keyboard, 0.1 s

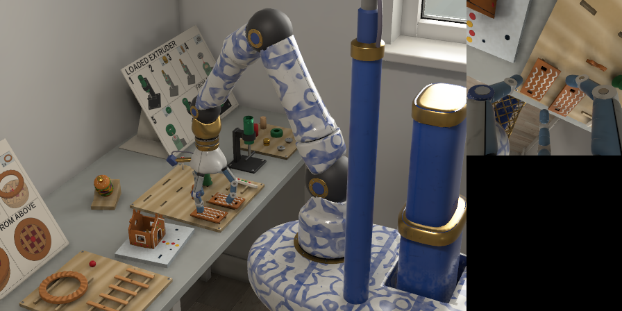R -98 1037 1692, -1 100 -3, 47 3 88, 78, tips 0 -47 147, 41 24 146, -41 24 147. Base. Camera 1085, -2 48 88, 100 4 0

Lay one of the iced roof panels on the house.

> f1
